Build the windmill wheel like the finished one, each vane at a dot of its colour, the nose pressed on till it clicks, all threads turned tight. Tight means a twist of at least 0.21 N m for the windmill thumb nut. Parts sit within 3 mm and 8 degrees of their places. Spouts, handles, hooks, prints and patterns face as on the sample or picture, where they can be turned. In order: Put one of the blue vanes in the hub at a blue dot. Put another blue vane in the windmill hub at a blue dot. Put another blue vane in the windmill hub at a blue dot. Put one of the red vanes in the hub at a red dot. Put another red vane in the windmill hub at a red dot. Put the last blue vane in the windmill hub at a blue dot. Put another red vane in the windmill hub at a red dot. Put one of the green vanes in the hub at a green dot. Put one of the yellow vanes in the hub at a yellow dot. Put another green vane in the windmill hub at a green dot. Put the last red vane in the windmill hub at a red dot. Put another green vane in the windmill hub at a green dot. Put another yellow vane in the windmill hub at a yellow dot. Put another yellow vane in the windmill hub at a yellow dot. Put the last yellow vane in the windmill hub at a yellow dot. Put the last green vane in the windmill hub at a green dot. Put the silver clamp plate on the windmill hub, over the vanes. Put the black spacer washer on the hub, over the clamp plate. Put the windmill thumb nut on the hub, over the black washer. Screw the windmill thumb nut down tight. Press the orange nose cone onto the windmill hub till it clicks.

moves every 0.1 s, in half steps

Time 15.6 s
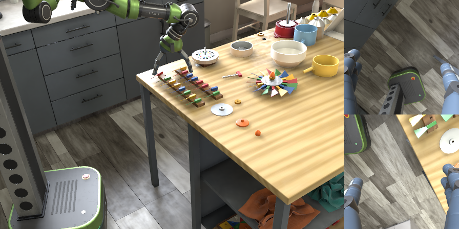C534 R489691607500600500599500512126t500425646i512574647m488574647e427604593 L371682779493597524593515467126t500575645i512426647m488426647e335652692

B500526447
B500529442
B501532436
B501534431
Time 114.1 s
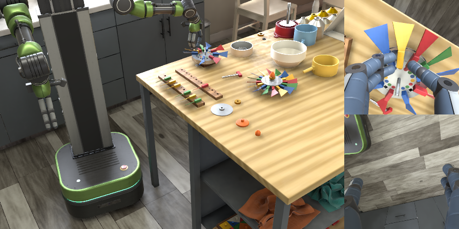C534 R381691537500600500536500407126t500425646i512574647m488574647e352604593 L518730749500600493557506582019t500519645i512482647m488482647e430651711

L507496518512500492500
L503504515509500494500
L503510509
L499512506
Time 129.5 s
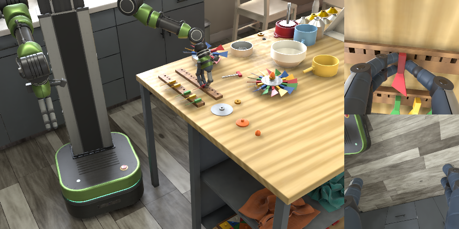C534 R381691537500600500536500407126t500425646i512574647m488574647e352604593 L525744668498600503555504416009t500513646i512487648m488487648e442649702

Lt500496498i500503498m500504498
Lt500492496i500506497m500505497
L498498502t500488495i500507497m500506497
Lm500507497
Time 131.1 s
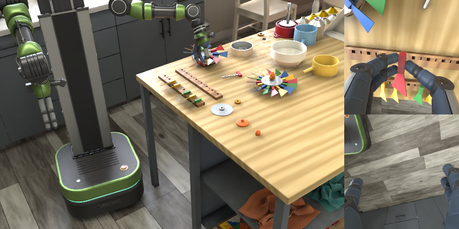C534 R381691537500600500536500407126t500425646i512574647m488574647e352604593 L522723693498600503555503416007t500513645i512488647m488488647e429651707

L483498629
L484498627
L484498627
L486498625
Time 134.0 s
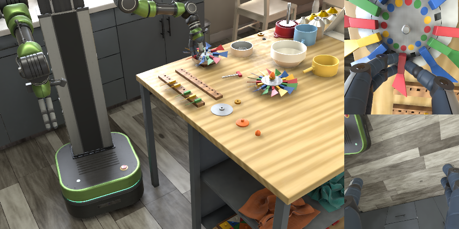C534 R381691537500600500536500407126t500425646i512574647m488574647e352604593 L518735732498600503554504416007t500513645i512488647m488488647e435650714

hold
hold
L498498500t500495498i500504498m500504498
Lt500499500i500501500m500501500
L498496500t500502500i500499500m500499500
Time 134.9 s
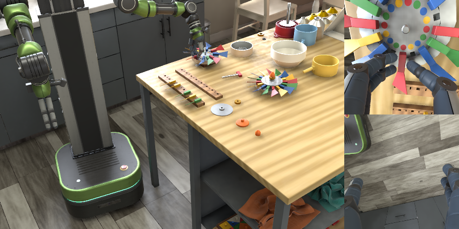C534 R381691537500600500536500407126t500425646i512574647m488574647e352604593 L518734732498600503554504416016t500517645i512484647m488484647e434651713

L495462485
L491470462
L485484436
L480494407
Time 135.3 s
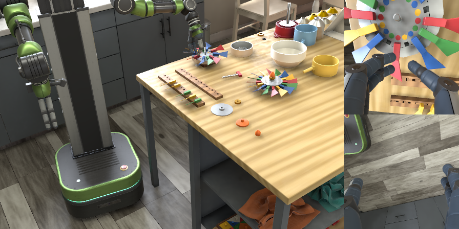C534 R381691537500600500536500407126t500425646i512574647m488574647e352604593 L517729726498600503554504416020t500519645i512482647m488482647e430651711

L475498388
L473498377
L472498373
L474498373
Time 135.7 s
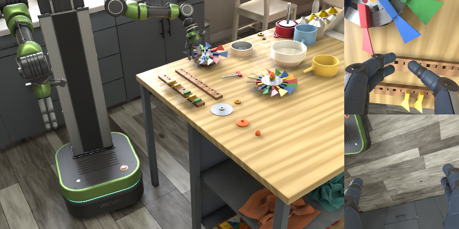C534 R381691537500600500536500407126t500425646i512574647m488574647e352604593 L513729706497600504554505416020t500519645i512482647m488482647e422652707

L474498373
L472500373
L474500371
L472500371
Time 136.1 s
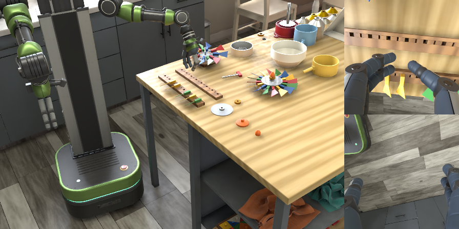C534 R381691537500600500536500407126t500425646i512574647m488574647e352604593 L509729683497600504554505416020t500519645i512482647m488482647e417652708

L474498373
L475498380
L476504392
L482524418
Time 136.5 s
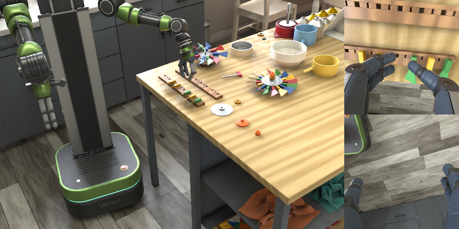C534 R381691537500600500536500407126t500425646i512574647m488574647e352604593 L505729662498600504554504416020t500519645i512482647m488482647e419652708

L488542443
L493548470
L494540489
L498524500
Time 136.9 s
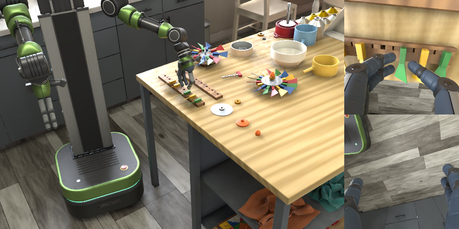C534 R381691537500600500536500407126t500425646i512574647m488574647e352604593 L503736654497600503554504416020t500519645i512482647m488482647e423652706

hold
hold
hold
L498506502500498498500
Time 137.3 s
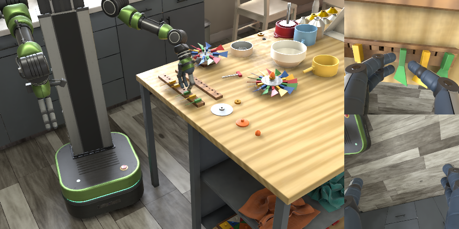C534 R381691537500600500536500407126t500425646i512574647m488574647e352604593 L503738654498600503554504416020t500519645i512482647m488482647e423652706

L498514502
L498522502
L500524502
L500520502
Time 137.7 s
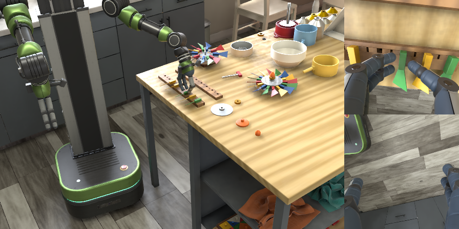C534 R381691537500600500536500407126t500425646i512574647m488574647e352604593 L503742654498600503555504416020t500519645i512482647m488482647e424652705

L500516502498500500500
hold
hold
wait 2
Lt500495500i500505500m500506500
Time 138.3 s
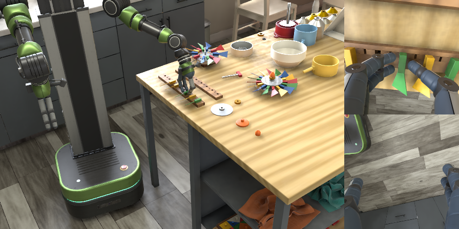C534 R381691537500600500536500407126t500425646i512574647m488574647e352604593 L503743654498600503555503416020t500519645i512482647m488482647e425652705

hold
Lt500495500i500505500m500506500
Lt500495500i500505500m500506499
Lt500499500i500506500m500507499
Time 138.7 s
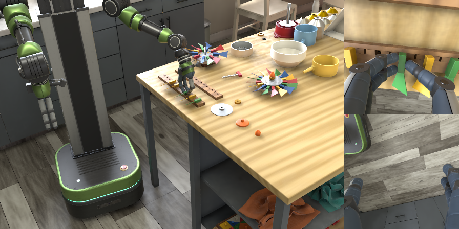C534 R381691537500600500536500407126t500425646i512574647m488574647e352604593 L503743654498600503555503416010t500514646i512487647m488487647e425652705

Lt500497499i500502499m500503499
Lt500493497i500504498m500505498
Lt500489495i500506497m500506497
L498496500i500507497m500507497
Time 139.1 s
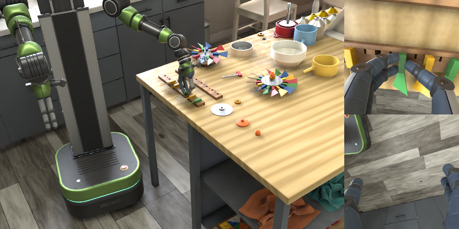C534 R381691537500600500536500407126t500425646i512574647m488574647e352604593 L503744654498600503555503416008t500513645i512488647m488489647e425652705

L498492500t500490496i500508497m500508497
L498478502
L498458502
L501436508
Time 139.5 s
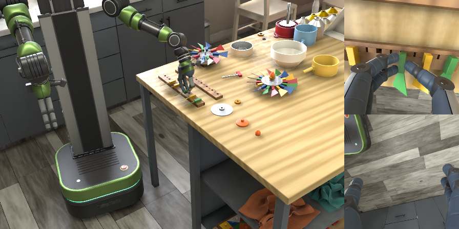C534 R381691537500600500536500407126t500425646i512574647m488574647e352604593 L503740654498600503555503416007t500513645i512488647m488488647e424652705

L500420520500502500500
L504418545500506500500
L509428575502510500500
L514448602502514500500
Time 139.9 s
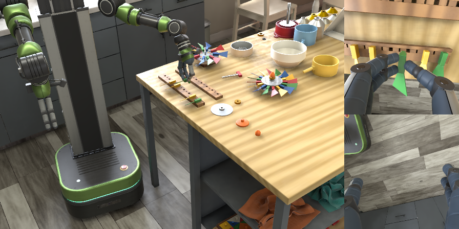C534 R381691537500600500536500407126t500425646i512574647m488574647e352604593 L504727660499600503552503415007t500513645i512488647m488488647e418652708

L517470621502516498500
L519486631500518498500
L519496635500518498500
L519500635502518498500
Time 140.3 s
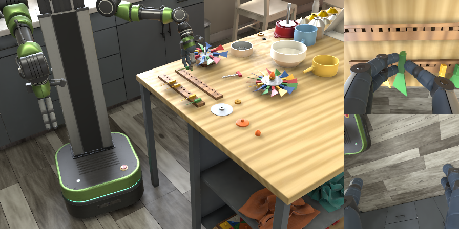C534 R381691537500600500536500407126t500425646i512574647m488574647e352604593 L508723682500600503544503410007t500513645i512488647m488488647e416652708

L519500635502518498500
L519498635502520498500
L521498636502520498500
L518500637502520498500
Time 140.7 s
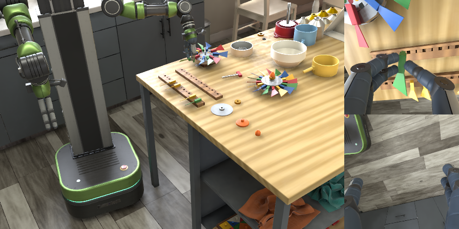C534 R381691537500600500536500407126t500425646i512574647m488574647e352604593 L511723706502600503533503406007t500513645i512488647m488488647e420652707

L520500638502518498500
L517498631502518498500
L516498619502516498500
L511506595502512500500
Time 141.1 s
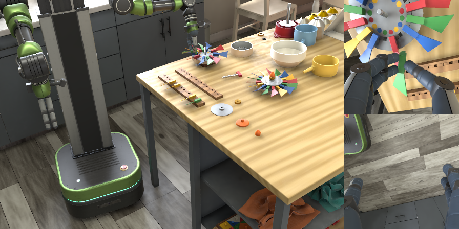C534 R381691537500600500536500407126t500425646i512574647m488574647e352604593 L514723728503600503522503403007t500513645i512488647m488488647e430651711

L508520567500508500500
L504532537
L501536516
L499530506502502500500
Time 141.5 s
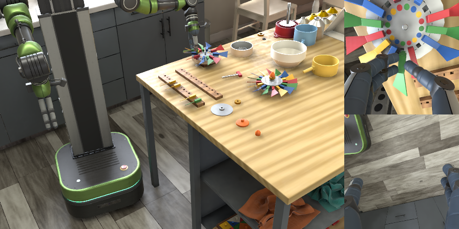C534 R381691537500600500536500407126t500425646i512574647m488574647e352604593 L516728737503600503519502402007t500513645i512488647m488488647e436650715

L498516502
hold
hold
hold
L496500499502500500500
